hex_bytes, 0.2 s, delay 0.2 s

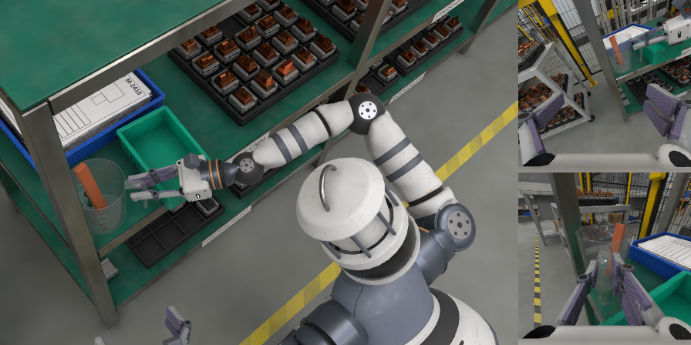R -122 1081 570, -96 22 -15, -15 1 99, 21. L -95 1010 263, -54 40 74, 84 31 44, 120. Camera 1737, 10 86 50, 99 -12 0

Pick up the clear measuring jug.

8D18357BB800800800FFF800800800800800800000
